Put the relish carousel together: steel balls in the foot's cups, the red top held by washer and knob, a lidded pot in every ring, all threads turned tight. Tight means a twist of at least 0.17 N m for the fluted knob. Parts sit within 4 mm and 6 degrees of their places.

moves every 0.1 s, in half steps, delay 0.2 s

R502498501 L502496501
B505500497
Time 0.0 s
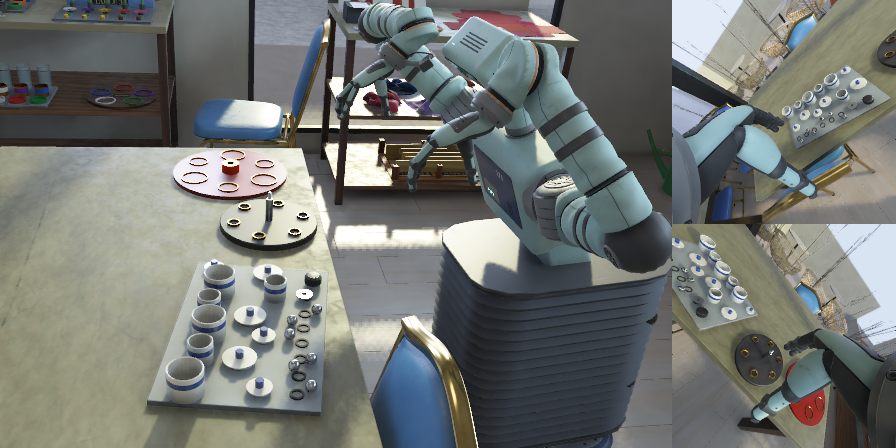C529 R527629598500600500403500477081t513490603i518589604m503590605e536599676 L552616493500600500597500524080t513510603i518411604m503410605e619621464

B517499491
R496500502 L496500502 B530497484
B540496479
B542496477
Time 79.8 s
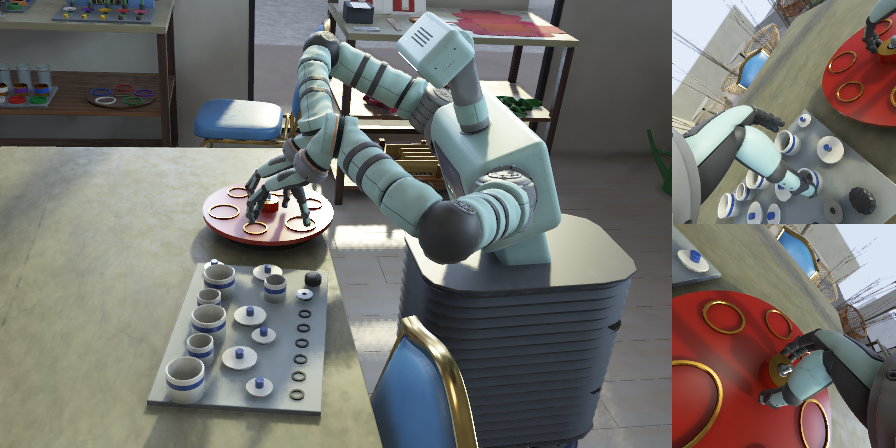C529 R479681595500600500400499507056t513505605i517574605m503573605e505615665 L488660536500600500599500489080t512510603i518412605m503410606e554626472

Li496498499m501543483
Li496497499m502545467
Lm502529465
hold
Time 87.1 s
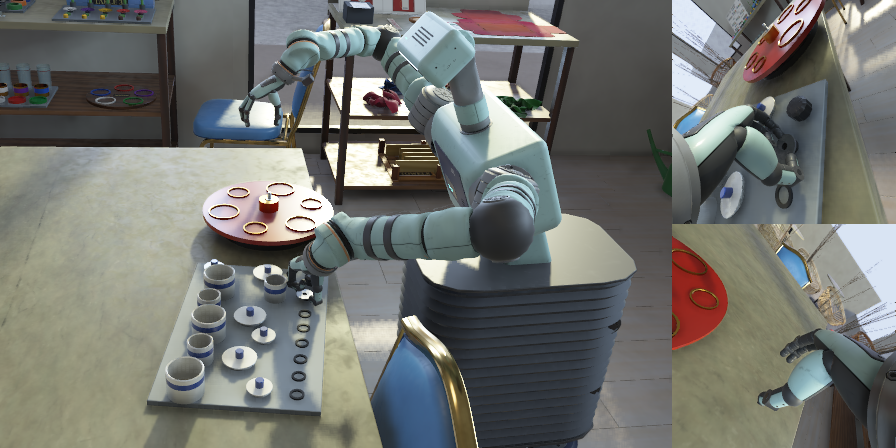C529 R469660659500600500403500476057t513504605i517574605m503574605e546620717 L501694523500600500567500426015t514481590i514442592m505464560e570621466

hold
L503494499
L503482499m500500498
L502466501
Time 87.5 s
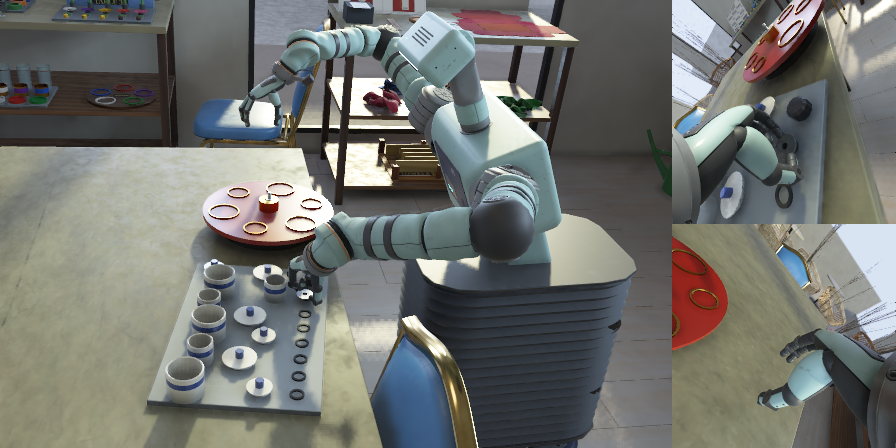C529 R469660659500600500403500476057t513504605i517574605m503574605e546620717 L501694523500600500567500426015t514481591i514443591m505463557e570621466

L501446505
L500428512500498500500
L495418527500494500500e496472511
L488416547500490500500e478462522
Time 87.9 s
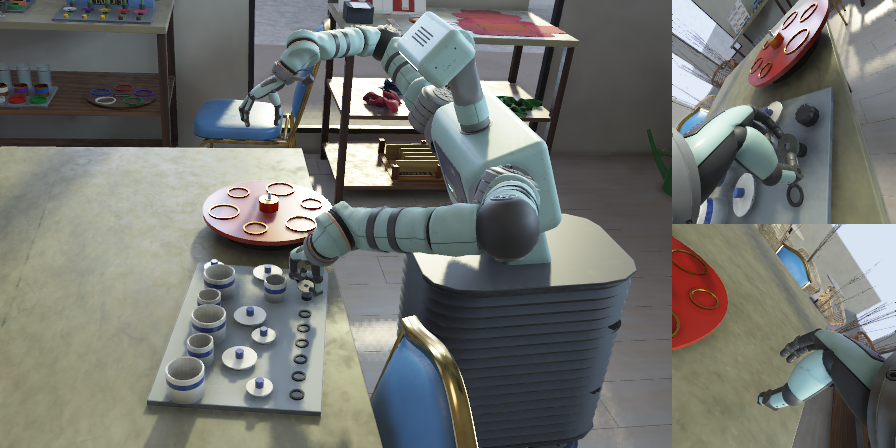C529 R469660659500600500403500476057t513504605i517574605m503574605e546620717 L501687524500600500567500426014t514480591i515444591m505463555e573619466

L482430569500488500500e456456534
L476450586500486500500
L474468597502484501500
L475480599502484501500
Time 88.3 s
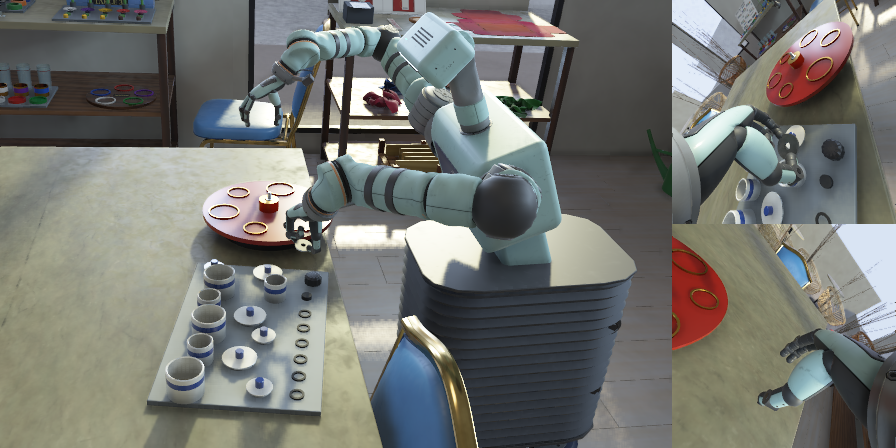C529 R469660659500600500403500476057t513504605i517574605m503574605e546621717 L498671534500600499572500430014t514480591i515444591m505463555e569612470

L474488601502484501500
L474492601502484501500
L474492601502484501500e431476587
L474492601502486501500e437482593
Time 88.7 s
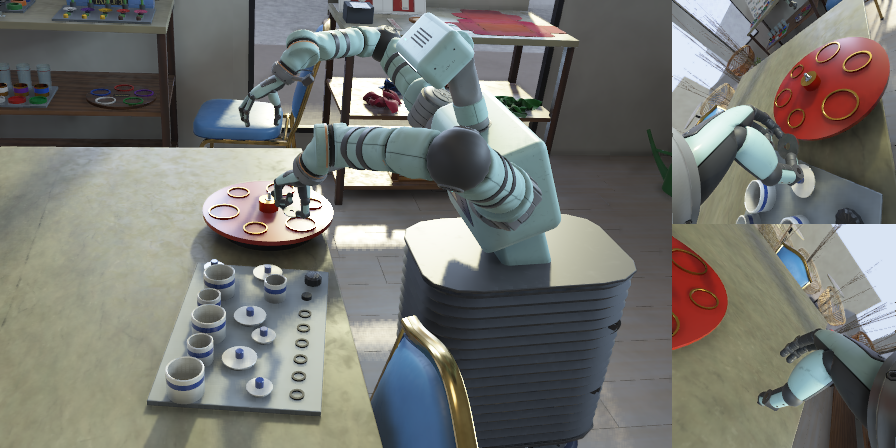C529 R469660659500600500403500476057t513504605i517574605m503574605e546621717 L492666555500600499580499440014t514480591i515444591m505463555e553601485

L472492600502488501500e447482599
L473492598502488501500
L477498589502490501500
L481506575501494503500
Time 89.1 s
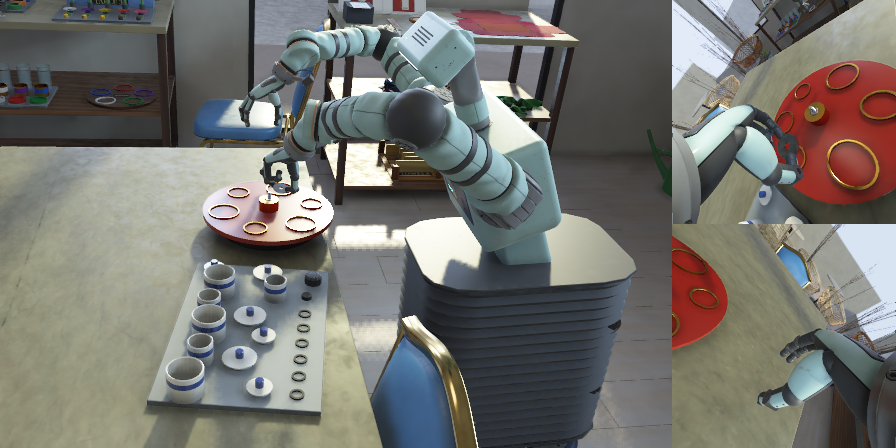C529 R469660660500600500403500476057t513504605i517574605m503574605e546620717 L485665578501600499586499449014t514480591i515444591m505463555e540595506

L488516547
L494522522502498501500
L499516506
hold
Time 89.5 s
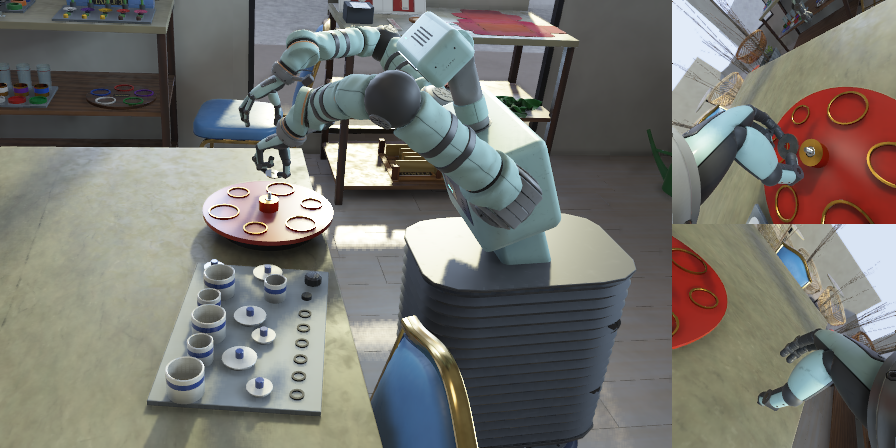C529 R469660660500600500403500476057t513504605i517574605m503574605e546620717 L480666595500600499589499454014t514480591i515444591m505463555e533595522

hold
hold
hold
hold
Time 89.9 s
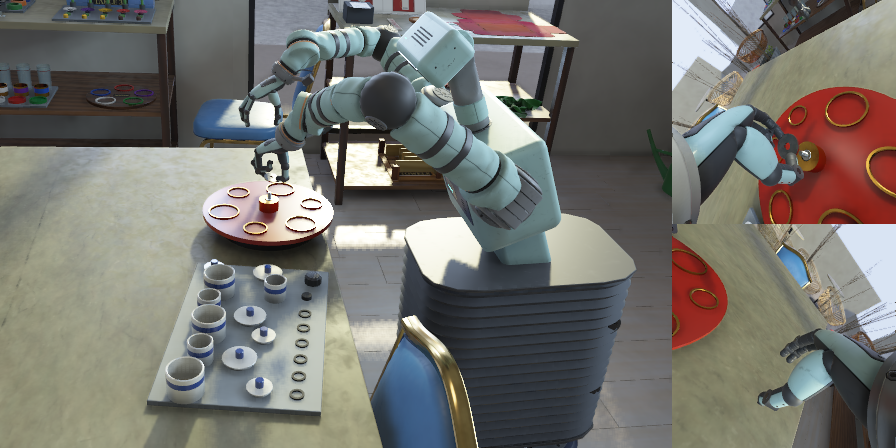C529 R469660660500600500403500476057t513504605i517574605m503574605e546620717 L479669596500600500589500454014t514480591i515444591m505463555e532596524

L502498497t500496498i500504500m500499499
hold
L502496497
hold
hold
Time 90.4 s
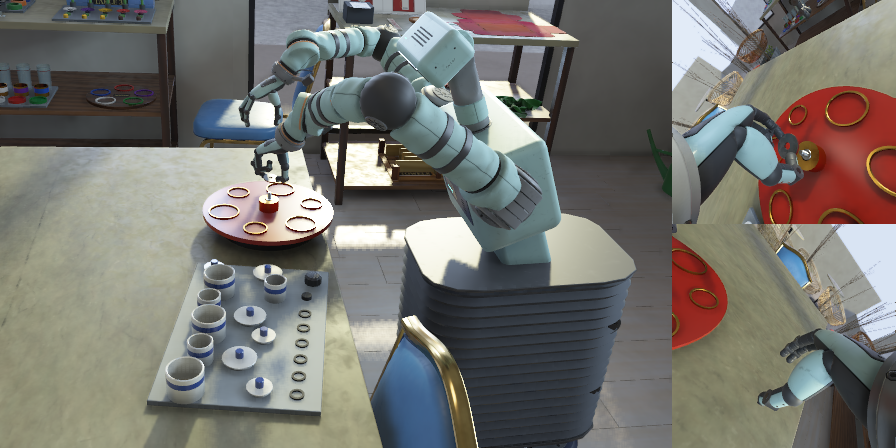C529 R469660660500600500403500476057t513504605i517574605m503574605e546620717 L479669595500600500589500454014t514480591i514443592m505463554e532596523

L501510498492500493500
L498524499486500485500
L500528500486500485500
L503526499490500489500
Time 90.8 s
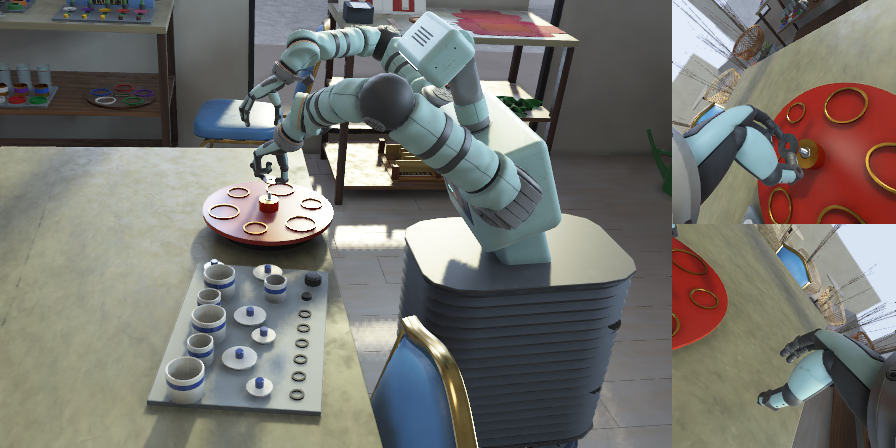C529 R469660659500600500403500476057t513504605i517574605m503574605e546620717 L479671595504600496589494454014t514480591i514443592m505462554e532596524

L503518499496500495500
L501510498
L502506497500500500500
L504504498
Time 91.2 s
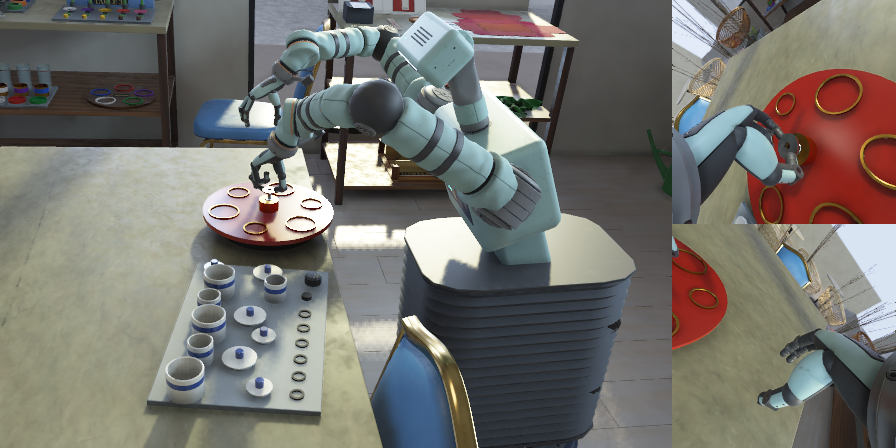C529 R469660660500600500403500476057t513504605i517574605m503574605e546620717 L479676595512599490588485455014t514480591i514443592m505462554e528600528

hold
hold
hold
L503506499
L503516499t500498499i500504499
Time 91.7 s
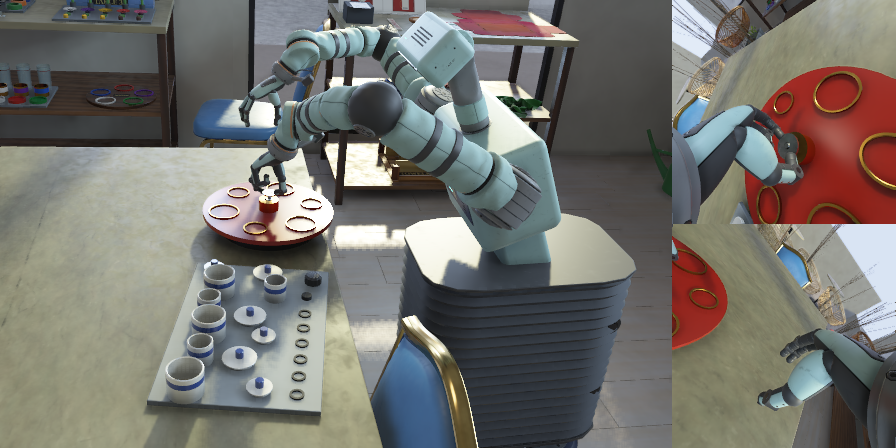C529 R469660660500600500403500476057t513504605i517574605m503574605e546620717 L479677595512599490588485455014t514480591i514443592m505462554e528601528

L504512498t500499500i500501500
L503504499t500501500i500499500
Lt500502500i500498500
Lt500502500i500497501
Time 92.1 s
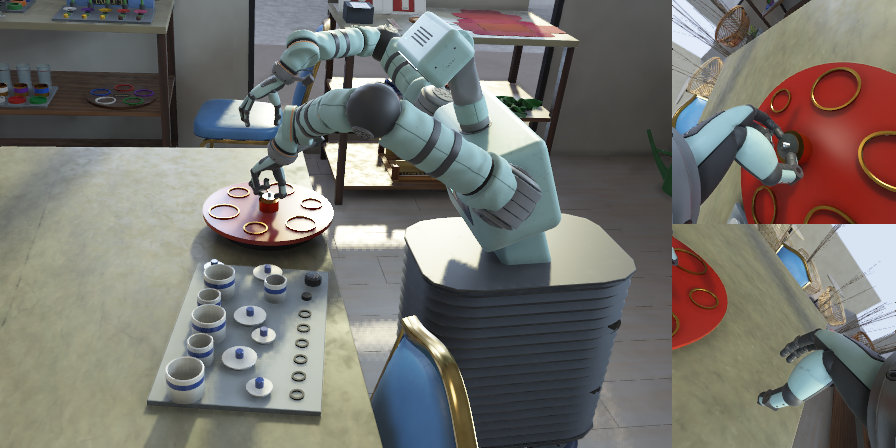C529 R469660660500600500403500476057t513504605i517574605m503574605e546620717 L479680595512599490588485455014t514480591i514443592m505462554e527602529

L502500497t500503500
Lt499505500i499492501m500500501
Lt499506500i498489500m500501504
L503482499i498488500m500501506e502496504
